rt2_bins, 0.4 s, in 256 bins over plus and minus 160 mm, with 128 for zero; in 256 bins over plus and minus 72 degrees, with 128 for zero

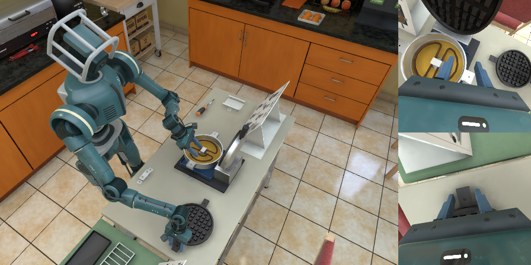R 546 -386 18, -5 -26 -96, -98 22 -1, 47. L 511 28 201, 63 2 -78, 1 -100 -2, 48. Base. Camera 798 -869 1358, -20 65 -74, 95 31 1

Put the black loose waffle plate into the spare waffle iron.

0 128 128 128 128 128 128 246 128 128 128 128 128 128 143 128 128 128
